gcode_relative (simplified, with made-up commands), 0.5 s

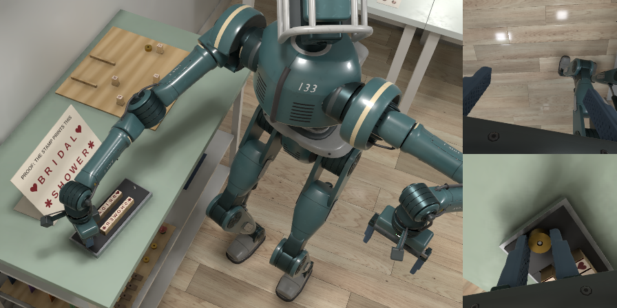R 633 -249 38, 1 -1 -100, -30 -95 0, 25. L 296 433 302, 0 0 -100, 0 -100 0, 110. Base. Camera 1044 499 1456, -50 -35 -79, -63 78 5

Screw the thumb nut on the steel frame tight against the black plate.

T1 G91 G1 X0.4 Y-0.3 Z0.1 A0.5 B0.0 C-32.7 S12.1
